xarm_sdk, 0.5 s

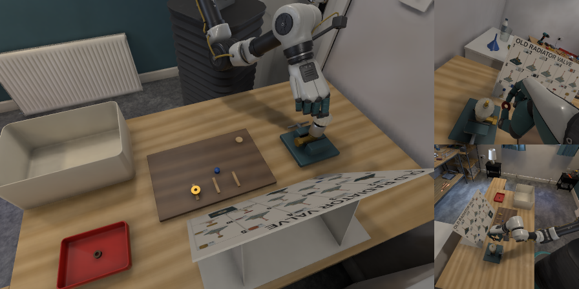R 604 -335 173, 19 17 -97, 77 -64 4, 8, tips 18 30 106, 18 62 108, 6 44 68, -10 42 60, -22 41 54. Base. Camera 696 -821 584, -41 46 -79, 76 66 -1
arm.set_servo_cartesian([604.4, -334.6, 173.3, 177.9, -14.8, 50.9])
arm.set_gripper_position(70)
arm.move_thumb(17.9, 30.0, 106.0)
arm.move_index(18.1, 61.6, 108.4)
arm.move_middle(6.4, 44.2, 67.9)
arm.move_ring(-10.2, 41.5, 60.0)
arm.move_little(-21.5, 40.8, 54.1)
base.move(0.0, 0.0, 0.0)

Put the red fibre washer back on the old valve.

arm.set_servo_cartesian([610.8, -318.2, 176.0, 177.9, -15.1, 53.5])
arm.set_gripper_position(45)
arm.move_thumb(17.4, 30.9, 105.2)
arm.move_index(18.7, 58.0, 106.6)
arm.move_middle(6.5, 44.2, 68.0)
arm.move_ring(-10.6, 42.0, 59.8)
arm.move_little(-21.2, 40.7, 54.1)
base.move(0.1, 0.0, 0.0)
